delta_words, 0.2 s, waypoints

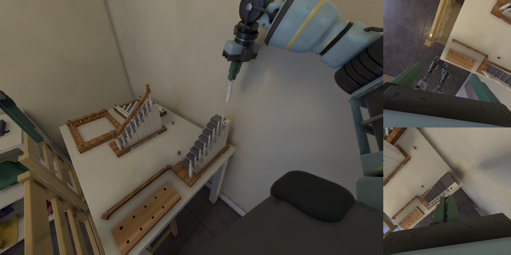R 162 153 530, -7 97 24, 95 -1 30, 5. L -320 155 124, 0 100 0, 54 0 84, 110. Base. Head -29 38. Camera 606, 0 62 79, 100 0 0

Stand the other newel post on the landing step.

R right 10 down 79 away 9 tipaway 0 close 5 L right 0 B500500500
